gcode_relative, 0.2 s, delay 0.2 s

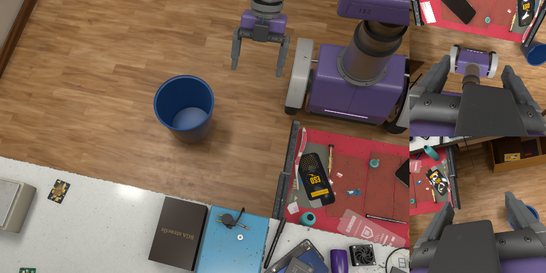R 448 -367 987, 57 0 -82, 0 -100 0, 94. L 480 25 1049, 0 0 -100, 0 -100 0, 94. Camera 903 -308 1762, -31 -17 -93, -24 97 -9

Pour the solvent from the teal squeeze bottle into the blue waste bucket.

T1 G91 G1 X32.9 Y32.3 Z-0.4 A0.1 B-4.6 C0.0 S94.0
T2 G91 G1 X0.0 Y12.8 Z-0.3
